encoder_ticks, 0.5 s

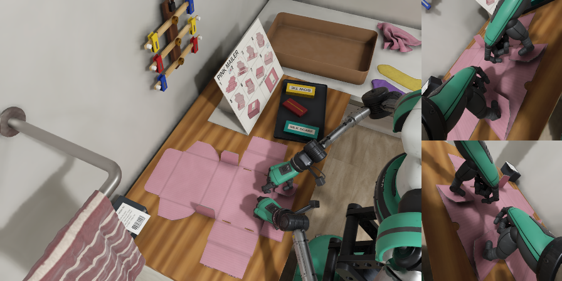R joints 32 48 -61 123 24 -55 36, 399 -50 17, 7 7 -100, 81 58 10, 29, tips 16 16 107, 16 77 107, 6 43 74, -10 40 66, -21 39 60. L joints 29 48 -58 123 24 -55 34, 399 56 17, 8 -6 -100, -81 57 -10, 29, tips 16 -16 107, 16 -77 107, 6 -43 74, -10 -40 66, -21 -39 59. Torso joints 294. Base. Camera 323 652 1195, 26 -56 -79, -93 -38 -4
2412,2594,1354,3448,2322,1425,2452,29,16,16,107,16,77,107,6,43,74,-10,40,66,-21,39,60,2383,2593,1384,3453,2318,1419,2434,29,16,-16,107,16,-77,107,6,-43,74,-10,-40,66,-21,-39,59,294,0,0,2048

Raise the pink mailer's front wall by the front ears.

2541,2618,1374,3449,2529,1386,2310,28,16,16,107,16,77,108,6,43,74,-10,40,66,-21,39,60,2513,2613,1404,3453,2519,1371,2299,28,16,-17,107,16,-77,107,6,-43,74,-10,-40,66,-21,-39,59,294,0,0,2048
